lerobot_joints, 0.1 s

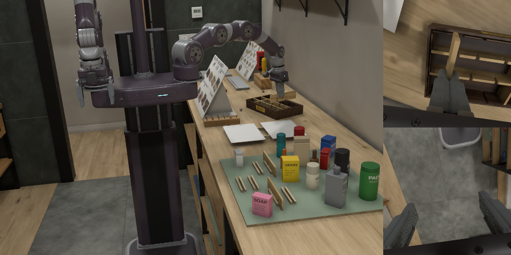R joints -5 -9 22 126 0 41 5, 305 -165 317, 0 0 -100, 0 100 0, 94. L joints 122 70 9 47 3 48 -16, -235 682 117, -2 11 -99, -95 -30 -1, 5. Torso joints 857. Base. Camera 1732 36 705, -94 8 -34, 11 99 -7
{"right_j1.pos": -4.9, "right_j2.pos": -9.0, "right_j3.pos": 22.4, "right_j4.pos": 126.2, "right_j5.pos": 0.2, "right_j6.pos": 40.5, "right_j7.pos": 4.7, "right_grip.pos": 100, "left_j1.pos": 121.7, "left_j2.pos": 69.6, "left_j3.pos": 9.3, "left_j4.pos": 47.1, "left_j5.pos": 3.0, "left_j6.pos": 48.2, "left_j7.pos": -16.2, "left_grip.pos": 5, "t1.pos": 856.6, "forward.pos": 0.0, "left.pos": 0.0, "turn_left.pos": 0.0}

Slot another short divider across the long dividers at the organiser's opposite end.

{"right_j1.pos": -4.9, "right_j2.pos": -8.9, "right_j3.pos": 22.4, "right_j4.pos": 126.1, "right_j5.pos": 0.1, "right_j6.pos": 40.4, "right_j7.pos": 4.8, "right_grip.pos": 100, "left_j1.pos": 122.9, "left_j2.pos": 76.4, "left_j3.pos": 6.4, "left_j4.pos": 40.6, "left_j5.pos": 2.5, "left_j6.pos": 49.7, "left_j7.pos": -15.0, "left_grip.pos": 0, "t1.pos": 856.7, "forward.pos": -0.1, "left.pos": 0.0, "turn_left.pos": 0.0}
